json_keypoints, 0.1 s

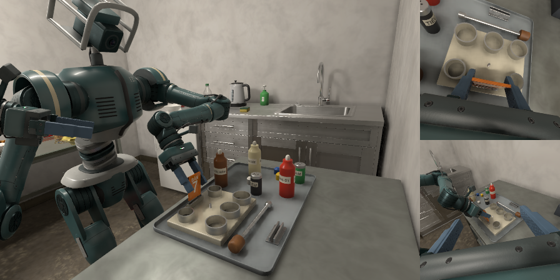R 350 -266 290, 54 79 -29, 84 -54 7, 110. L 448 -39 84, 62 -7 -78, 0 -100 9, 56. Base. Camera 832 -538 390, -53 80 -27, 84 54 -6
{"right": {"points": [285.8, -360.9, 325.3, 295.9, -230.7, 285.7, 404.7, -301.2, 295.1]}, "left": {"points": [373.6, -30.6, 178.5, 447.7, -76.5, 87.8, 447.6, -1.2, 81.2]}, "base": [0.0, 0.0, 0.000]}

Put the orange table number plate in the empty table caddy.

{"right": {"points": [285.8, -360.9, 325.2, 295.9, -230.7, 285.7, 404.7, -301.1, 295.1]}, "left": {"points": [373.7, -29.0, 172.5, 447.8, -73.4, 81.6, 447.7, -1.1, 75.2]}, "base": [-0.1, 0.0, 0.000]}
